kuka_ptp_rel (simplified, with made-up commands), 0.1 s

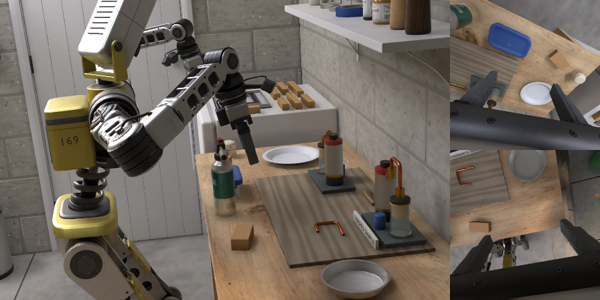R joints 130 85 -99 123 -79 104 -136, 340 -360 346, 22 -2 -98, -9 -100 0, 110. L joints 11 107 12 123 108 -90 -140, 339 361 346, 22 2 -97, -8 100 0, 87. Torso joints 387. Base. Camera 70 -1696 772, 15 94 -29, 98 -18 -8

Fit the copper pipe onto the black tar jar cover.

R: PTP_REL {A1 -0.13, A2 -0.18, A3 -0.08, A4 -0.24, A5 -0.09, A6 -0.08, A7 -0.10}
L: PTP_REL {A1 -0.66, A2 0.31, A3 0.21, A4 -0.25, A5 0.06, A6 0.41, A7 -0.15}
SET_base({forward 4.5, left 0.0, turn_left 0.64})
